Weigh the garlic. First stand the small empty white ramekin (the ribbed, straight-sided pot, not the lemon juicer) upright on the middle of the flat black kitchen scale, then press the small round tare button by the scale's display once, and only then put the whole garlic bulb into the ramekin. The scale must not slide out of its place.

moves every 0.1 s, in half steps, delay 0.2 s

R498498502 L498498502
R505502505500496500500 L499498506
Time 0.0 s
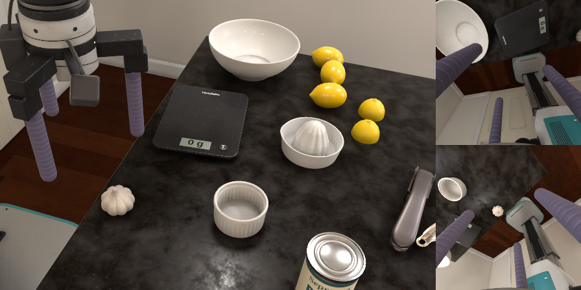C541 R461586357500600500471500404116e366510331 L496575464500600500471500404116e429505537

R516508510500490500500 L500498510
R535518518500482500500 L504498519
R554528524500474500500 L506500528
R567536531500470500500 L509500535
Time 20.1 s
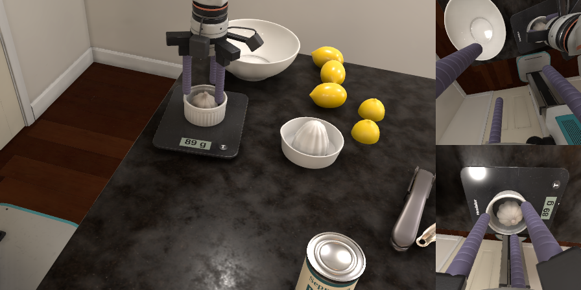C541 R499627446500600500562500421063e425537385 L501575481500600500471500404116e427508547

R468432440500500500540e470460449
R461444422500500500540e463462435
R457456415500500502540e462470429
R458468420500500502534e463478433
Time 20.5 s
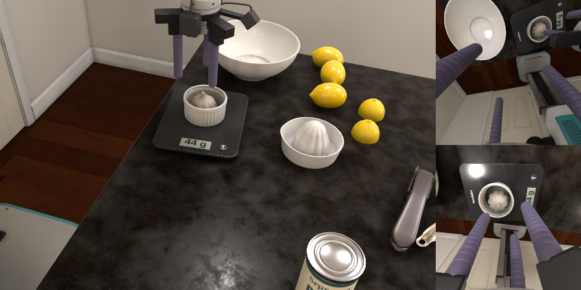C541 R494613436501600500562499421070e420528377 L500575481500600500471500404116e427508547

R462478429e467484444
R471488445e476492458
R479492463
R488496479
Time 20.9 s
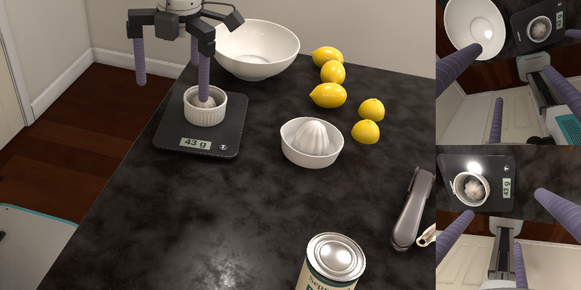C541 R486606419501600500562500421116e409521359 L500575481500600500471500404116e427508547

R494498491
hold
hold
hold
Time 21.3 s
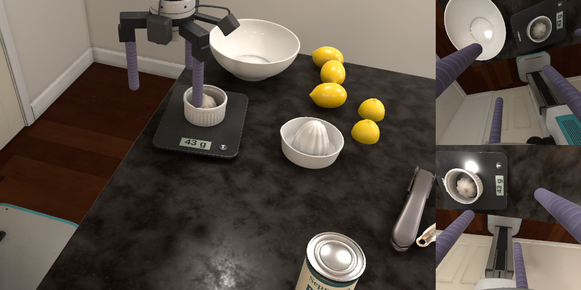C541 R484606416500600500562500421116e408521357 L500575481500600500471500404116e427508547

hold
hold
hold
hold
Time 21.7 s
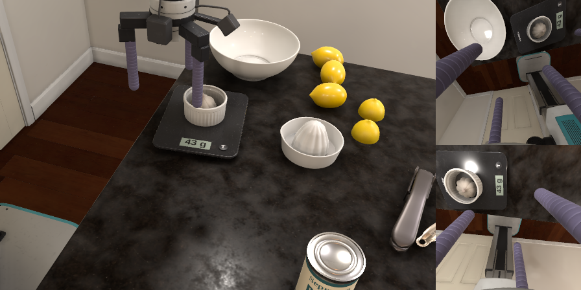C541 R484606416500600500562500421116e408521357 L500575481500600500471500404116e427508547

hold
hold
hold
hold
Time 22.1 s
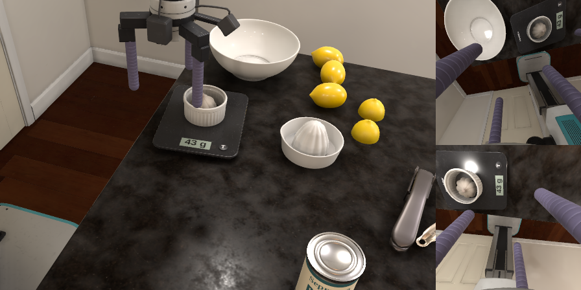C541 R484606416500600500562500421116e408521357 L500575481500600500471500404116e427508547

done
